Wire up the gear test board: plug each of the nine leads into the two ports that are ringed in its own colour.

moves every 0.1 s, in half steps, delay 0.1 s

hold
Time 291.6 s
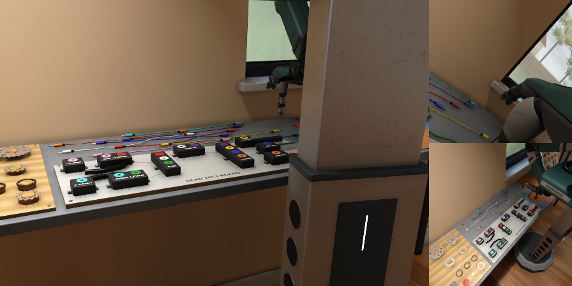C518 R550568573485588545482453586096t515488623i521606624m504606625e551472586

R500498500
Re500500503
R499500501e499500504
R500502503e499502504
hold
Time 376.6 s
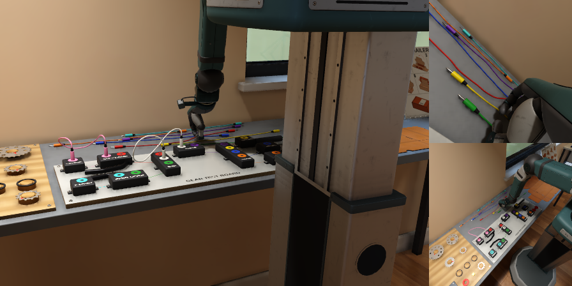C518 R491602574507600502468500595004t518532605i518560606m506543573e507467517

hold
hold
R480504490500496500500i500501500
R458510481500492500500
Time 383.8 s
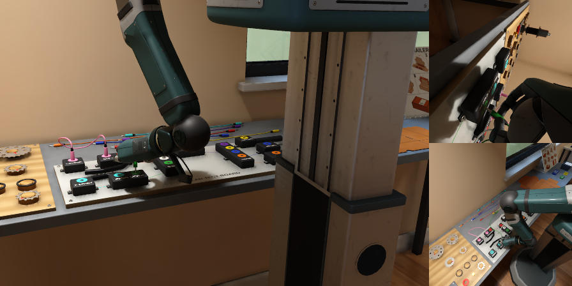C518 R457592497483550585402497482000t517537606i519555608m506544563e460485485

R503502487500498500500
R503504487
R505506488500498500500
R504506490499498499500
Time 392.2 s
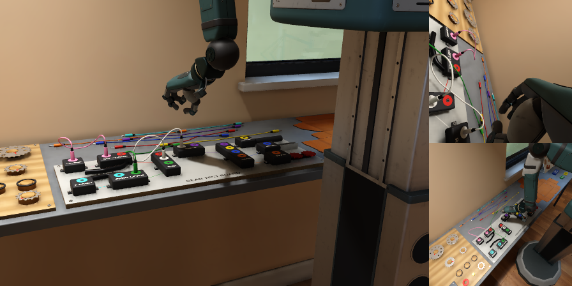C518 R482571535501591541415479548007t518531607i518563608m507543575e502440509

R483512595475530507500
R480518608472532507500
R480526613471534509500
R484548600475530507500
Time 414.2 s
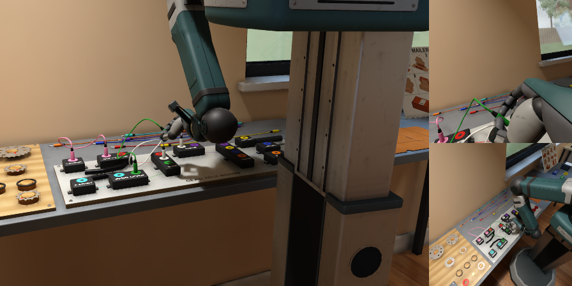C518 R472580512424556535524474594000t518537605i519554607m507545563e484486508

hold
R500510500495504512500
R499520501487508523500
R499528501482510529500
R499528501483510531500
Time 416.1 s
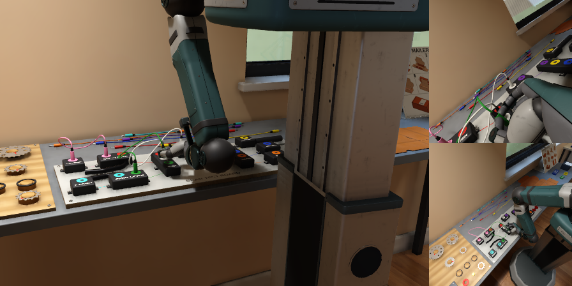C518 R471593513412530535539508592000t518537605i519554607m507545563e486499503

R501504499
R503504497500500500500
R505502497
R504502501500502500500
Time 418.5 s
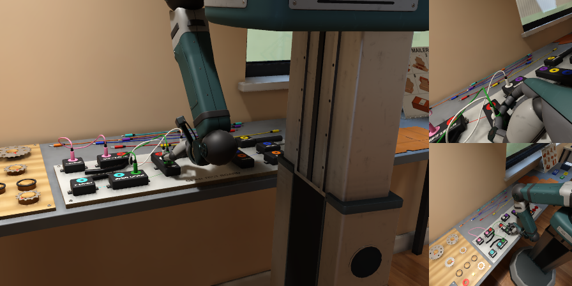C518 R473595512417546532537501593000t519537605i519555608m507545563e487496505

R503506497497498492500
hold
hold
R503502497501498496500
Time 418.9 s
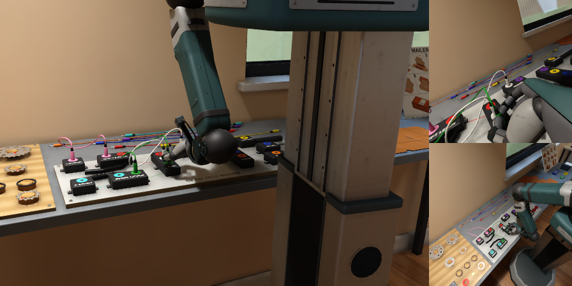C518 R473596512419549531536501593000t520537605i519555608m507545563e487495506

R501500499504498496500
R501502496507500504500
R502504494508502512500
R503504497502502504500
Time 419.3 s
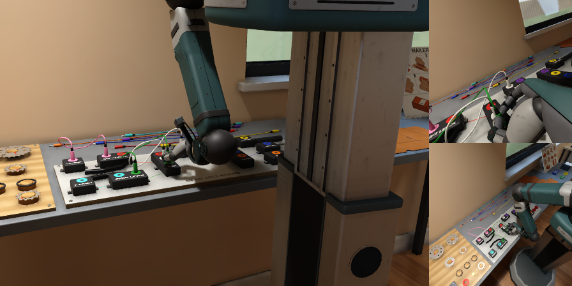C518 R473596512419548532536498593000t520537605i519555608m507545563e487496506

R503504500495500493500t500517491i504482486
hold
R503506497499500499500
hold
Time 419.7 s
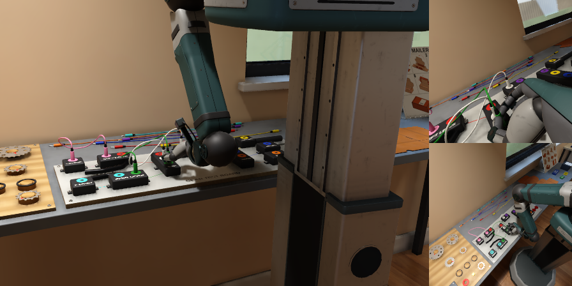C518 R473596512419548533536498593000t520537605i519554608m507545563e487496505

R501506496500500500500
hold
hold
R500506497493492478500t500513493i503486490
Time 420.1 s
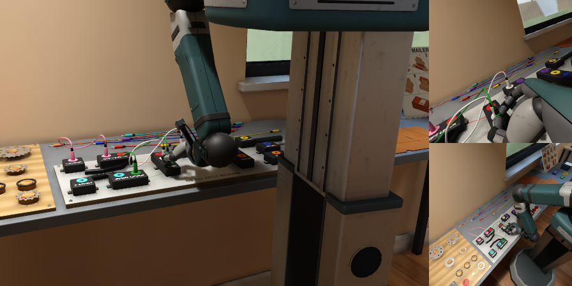C518 R473596512418547533536498593000t520537605i519554608m507545563e487497505

R499504499487484454500t500504498i501495497
R499494499484474440500t500499500i500501500
R499482501482470439500t500497500i500503500
R499474501484472449500t500496501i500503500
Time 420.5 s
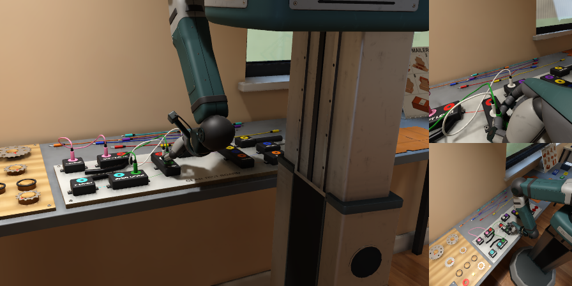C518 R474596511431569521525496597000t520536605i519555608m507545563e485485509

R497474500488476463500
R499484499492486479500t500498500
Rt498505500i500495500m499499512
Rt498505500
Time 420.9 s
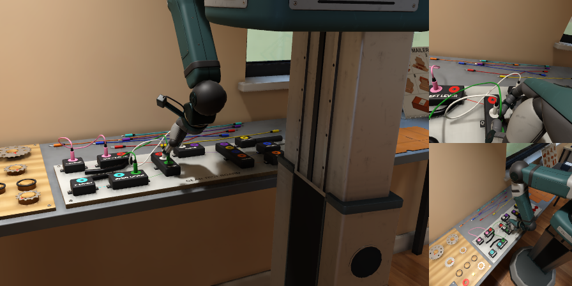C518 R474592511451587504509500600005t520532606i519558608m507545563e484467511

Ri500495500
Rt500498500i500499500
Rt500502498i501496497m500500499
R501504501t500503498m500500498
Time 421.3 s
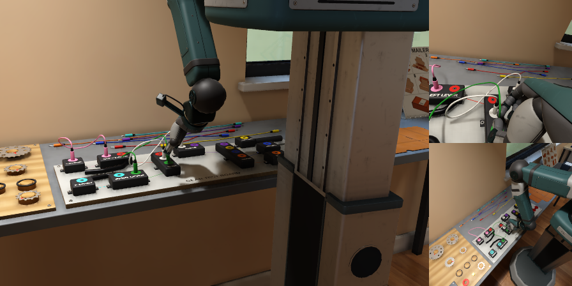C518 R474592511451587504508500600000t518535607i519555609m506543574e484467511

R504508501
R504512498m500500498
R501516499i500496499
R501520499t499502500
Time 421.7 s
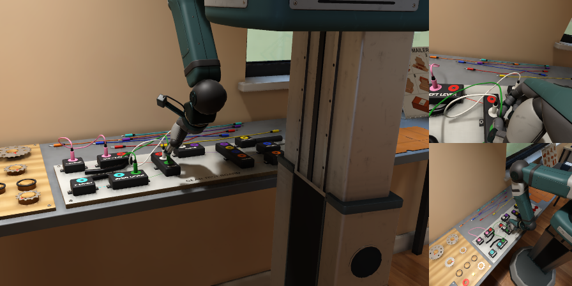C518 R475593511451587504509500600000t519535605i519554607m506543572e484468511

R500524497
R500524497t499503499
R500526497
hold
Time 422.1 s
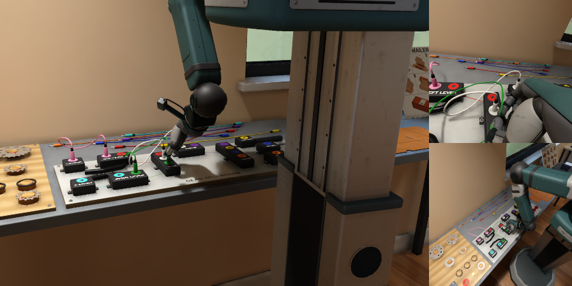C518 R475594511451587505509499600000t520535605i519555606m506543571e484470511

R503524497
R501516499
R497508500t497502501i500497501
R497506500t499501500i500499500
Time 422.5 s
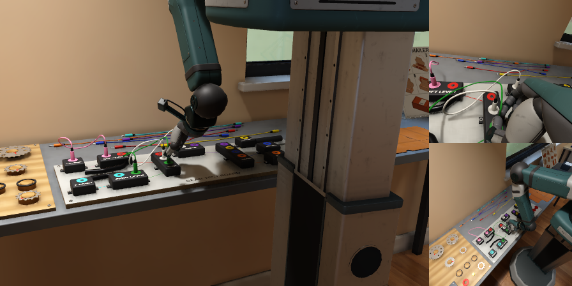C518 R475595511452587504509500600000t521535604i519555606m506543571e484469511

R500504500t500499500i500501500
R513500498500504500500t500497501i500502500
R524498497500508500500t500497501i500502500
R520496499t499500500i499504500m500500501
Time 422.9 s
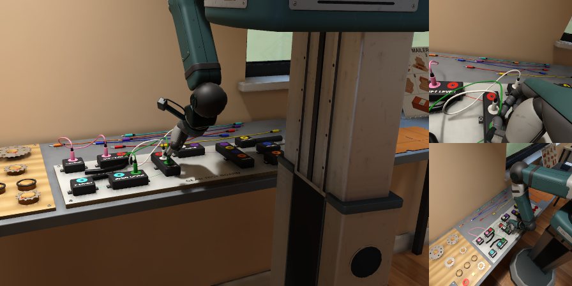C518 R476595510452588504510500600000t521534605i519555606m506543571e485469512

R508498499t498501500i499504501m500500502
Rt497500500
Rt498499501i500502502m500500502
R503496500t499497501i500503501
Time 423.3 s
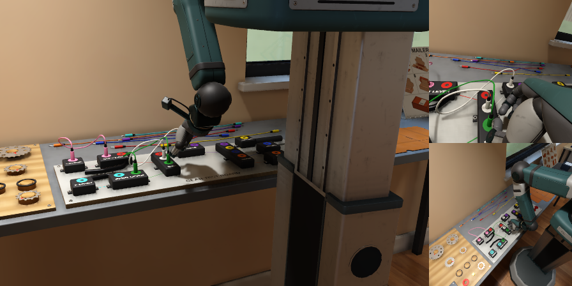C518 R478594510452588506512500599003t519533605i518560607m506543573e487470513

R510474501500502500500t499498501
R513450506501504499500i499502500
R500432527501498493500
R482426551501490487500
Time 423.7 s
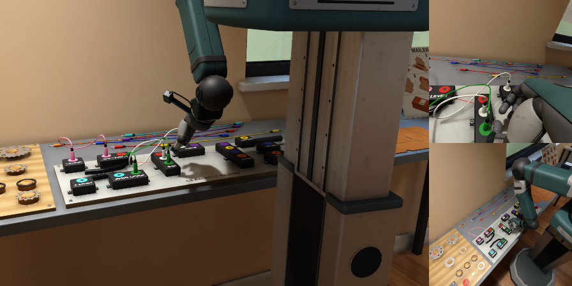C518 R480587511453588507513500599007t518531606i518562608m506543574e489460514

R463438582502482483500
R450460605503478479500
R444480618503476479500
R442492620503476479500
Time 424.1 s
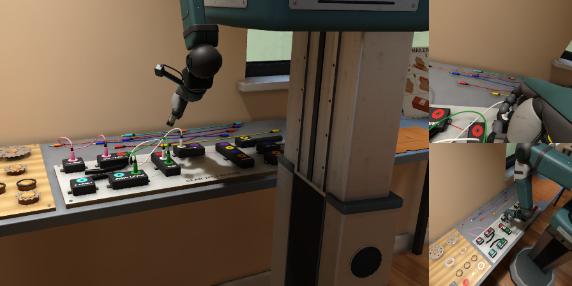C518 R472576529464593503500497600007t518531606i518562608m506543574e489441511

R442498620503476479500
R442498620503476479500
R444498621503476479500
R445500620503474479500
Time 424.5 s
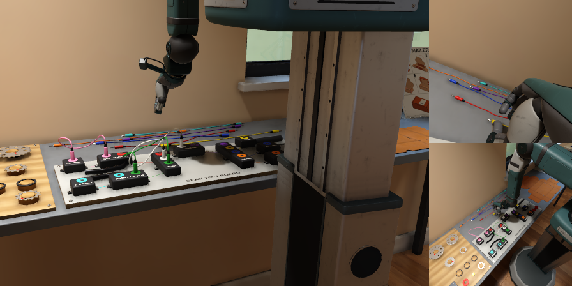C518 R462576551477597500484497599007t518531606i518562608m506543574e489440510

R444508618503476479500
R447522611503478481500
R458550593502482486500
R469578569502486489500
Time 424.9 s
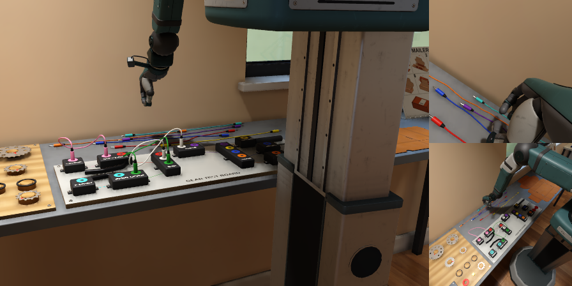C518 R449579579493600498465499594007t518531606i518562608m506543574e487455512

R481592542502492494500
R491590522
R498578509
R499560507501500501500
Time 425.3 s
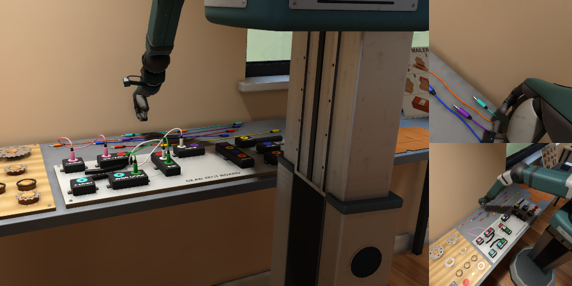C518 R445597587498600498460501591007t518531606i518563608m506543574e487479511

R500534503
R500514500
hold
hold
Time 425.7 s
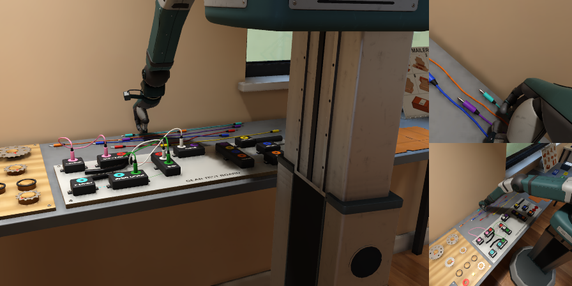C518 R445603588497600498460500591007t518531606i518563608m506543574e488485510

R480504490500496500500
R459510480500492500500
R452518476500492500500
R459522480500494503500
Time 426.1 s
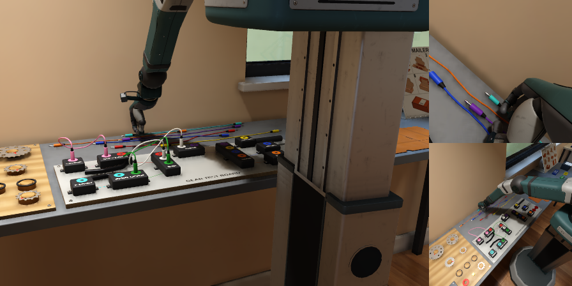C518 R440604585498600498456500590007t518531606i518563608m506543574e485488508

R475524489
R491524495t500505500i501495500
R499516499500500500500
hold
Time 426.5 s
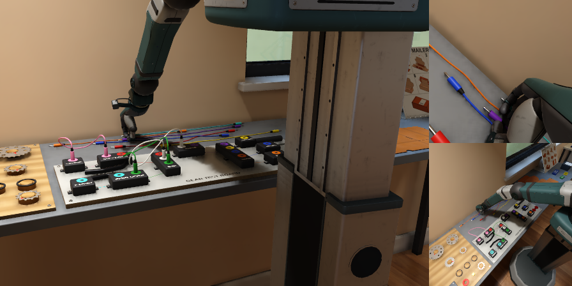C518 R436608583497600498455500589006t517532606i518562608m506543574e485494505

Ri500495500
hold
Rt500501500i500496500
Rt500500499i500498499
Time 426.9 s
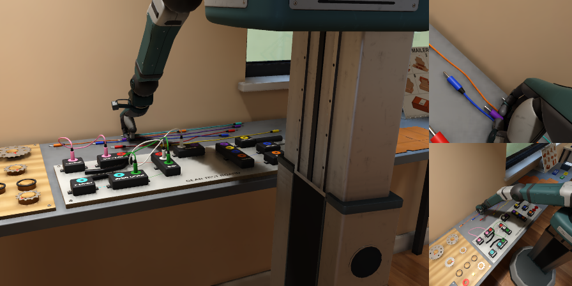C518 R435608583496600499455500589000t517536606i519557608m506543574e485495505

Rt501503498i501496498m500500498
Rt501504498i501495498m500500497
R501498496i501495498m500500497
R501492496t501505498i501494498m500500497
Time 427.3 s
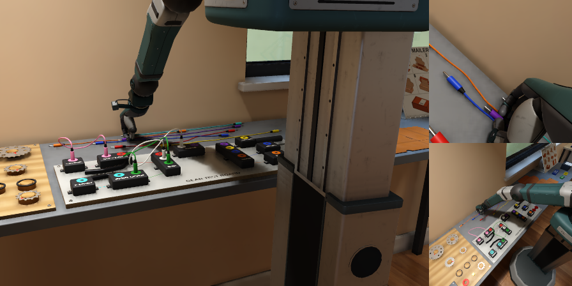C518 R435609583496600499455500589000t518536605i519556607m506543572e485495505

R501484499i501494497m500500497
R500476500t501507497i501493496
R500460497m500501498
R495442493500498500500t501508496i502492496m500501498
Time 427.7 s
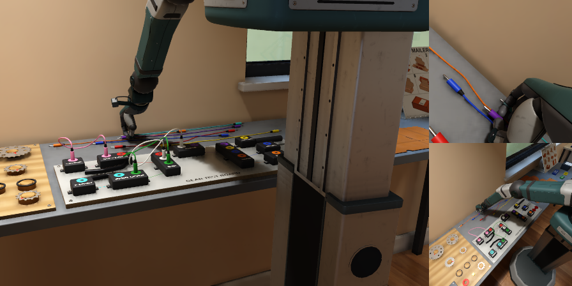C518 R435605583497600498455500589000t518536606i519555608m506543569e483486507

R491424486
R487414478499496499500t501509495i502491495m500500498
R484406473499496499500
R481404467499494499500t501510495i500490494
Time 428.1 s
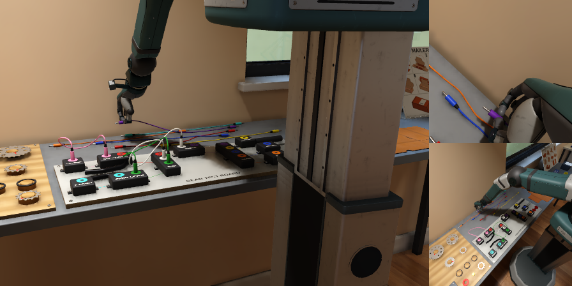C518 R434589579497600498453500588000t518536606i521555608m506544566e480464509

R476414452500492500500
R481432437501490499500t501511495i501489493m500500499
R520460435510484495500t501512494i502488492m500501498
R567482445519480490500
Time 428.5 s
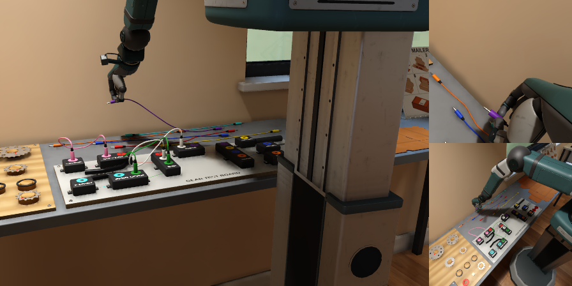C518 R430572569497600500447498585000t518537606i519555608m506544565e478445506

R594494457530474484500t502513493i503487491
R597498468538468478500
R595500471544466475500
R596500473545468470500
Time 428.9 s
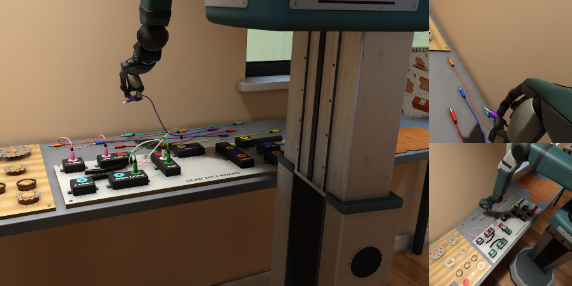C518 R449571561507597524430487571000t518537606i519555608m506545564e483439507

R598502474545472467500
R596502476546474466500
R596506476546478463500
R595512477544482462500
